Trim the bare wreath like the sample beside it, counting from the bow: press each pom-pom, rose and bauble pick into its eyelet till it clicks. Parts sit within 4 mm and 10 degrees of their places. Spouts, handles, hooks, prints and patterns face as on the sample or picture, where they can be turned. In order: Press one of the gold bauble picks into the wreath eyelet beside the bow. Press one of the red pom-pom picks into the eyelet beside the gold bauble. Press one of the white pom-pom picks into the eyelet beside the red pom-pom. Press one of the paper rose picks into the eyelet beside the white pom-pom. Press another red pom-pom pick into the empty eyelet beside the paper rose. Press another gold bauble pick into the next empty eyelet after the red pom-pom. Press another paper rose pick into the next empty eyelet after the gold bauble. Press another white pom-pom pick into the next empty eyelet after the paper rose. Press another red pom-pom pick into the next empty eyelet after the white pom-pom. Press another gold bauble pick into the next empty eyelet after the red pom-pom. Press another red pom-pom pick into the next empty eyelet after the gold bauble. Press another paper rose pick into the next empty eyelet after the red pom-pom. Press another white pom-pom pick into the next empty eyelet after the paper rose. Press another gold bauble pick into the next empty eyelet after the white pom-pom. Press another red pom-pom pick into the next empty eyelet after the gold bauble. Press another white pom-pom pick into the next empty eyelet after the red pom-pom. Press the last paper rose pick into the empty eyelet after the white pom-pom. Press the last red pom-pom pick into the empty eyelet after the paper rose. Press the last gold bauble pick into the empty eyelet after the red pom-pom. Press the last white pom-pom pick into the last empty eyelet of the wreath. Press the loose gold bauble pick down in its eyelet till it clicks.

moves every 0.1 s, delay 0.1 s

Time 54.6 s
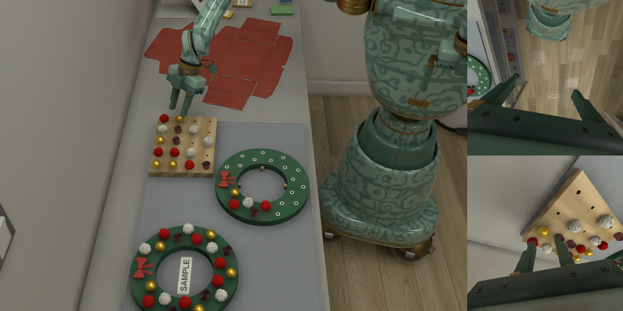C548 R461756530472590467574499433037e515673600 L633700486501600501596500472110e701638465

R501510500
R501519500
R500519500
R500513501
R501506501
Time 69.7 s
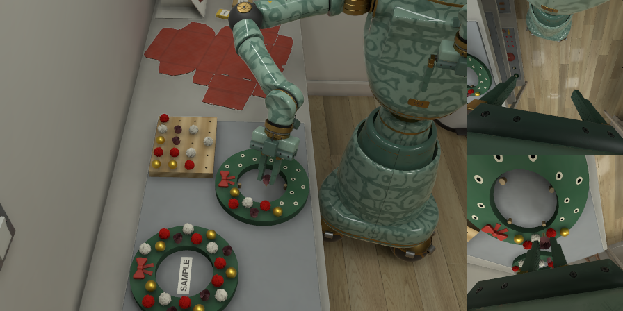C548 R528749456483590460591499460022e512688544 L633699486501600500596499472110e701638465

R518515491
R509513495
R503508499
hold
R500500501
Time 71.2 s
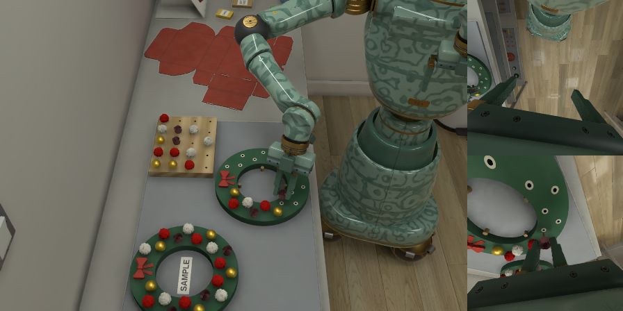C548 R534757453484590460591499460022e514692539 L633700486501600501596500472110e701638465

R501511500
R500513501
R500515501
R500515501
R500514501
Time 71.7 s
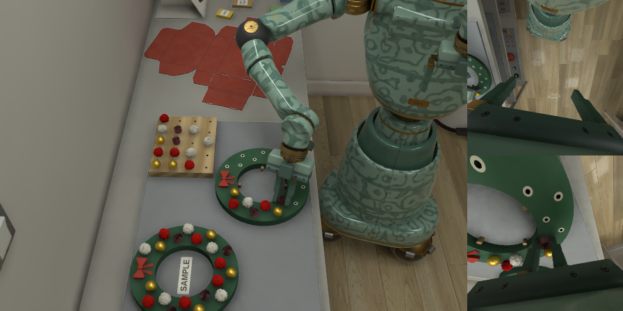C548 R534763452483590459592499460022e515695539 L633699486501600500596500472110e701638465

R500515502
R500505502
R500495502
R500493502
hold
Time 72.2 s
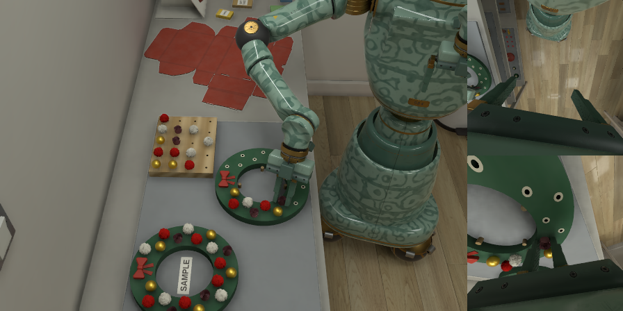C548 R534763453484590460592498460022e515694539 L633700486501600501596499472110e701638465

hold
hold
R500500501
R500503501501500501510
R500503501500500501507
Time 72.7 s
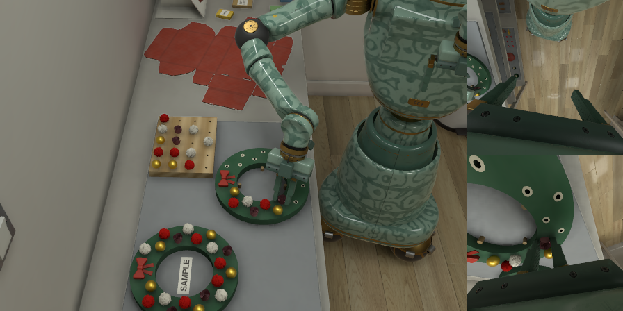C548 R534762453484590460592498460024e515694539 L633699486501600500596500472110e701638465

hold
R500500501500500500500
R500498500
R500491500
R499483501500500500508
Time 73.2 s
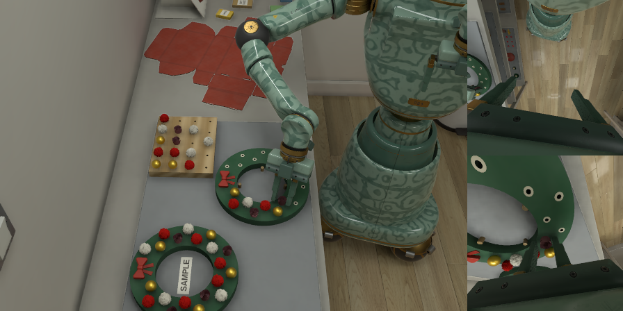C548 R534761453484590460592499460029e515694539 L633700486501600501596500472110e701638465

R494477507500503500500
R486475515500507500500
R475482527500509500500
R466491537500509500500
R462498542500508500500
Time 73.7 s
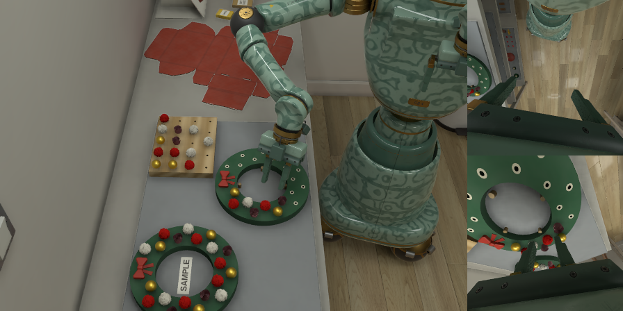C548 R524752463479590462586499450037e510689551 L633700486501600501596500472110e701638465

R461500542500508500500
R462500541500509500500
R462499542501509500500
R461499542501509500500
R461500541500509500500
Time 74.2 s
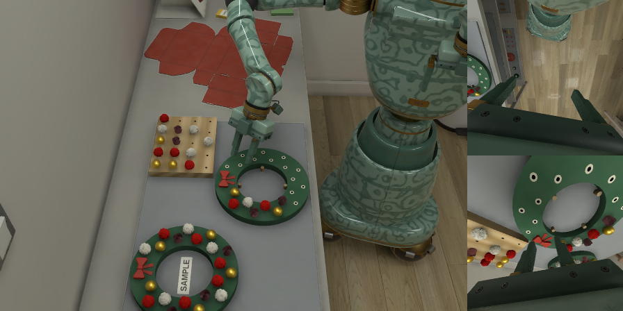C548 R504752485474590466577499437037e508683573 L633700486501600501596500472110e701638465

R462500541500508500500
R464500540500508500500
R469502534500509500500
R475505527501509500500
R484507518501507500500
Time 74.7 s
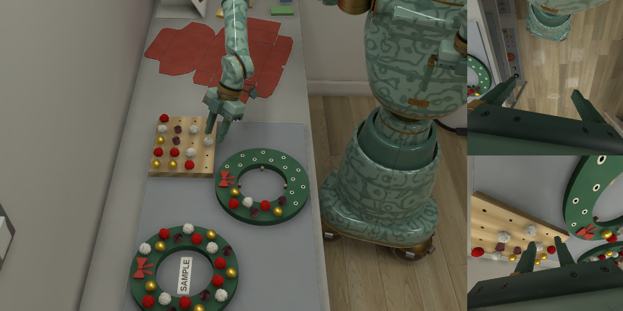C548 R486753504469590470567498425037e510677587 L633700486501600501596500472110e701638465

R491508510500505500500
R496505505
hold
hold
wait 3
R501500499
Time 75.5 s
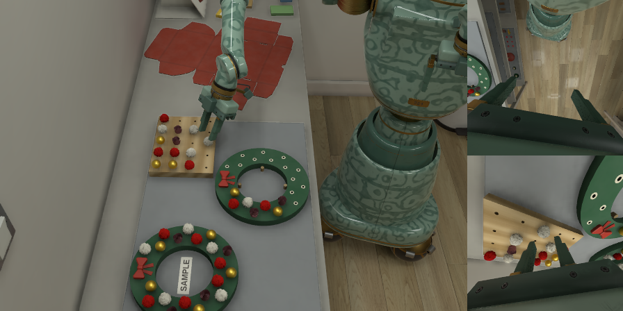C548 R484756507468590472563498423037e510677588 L633700486501600500596500472110e701638465

hold
hold
hold
R500509501500501500500
R500518501
R500518500
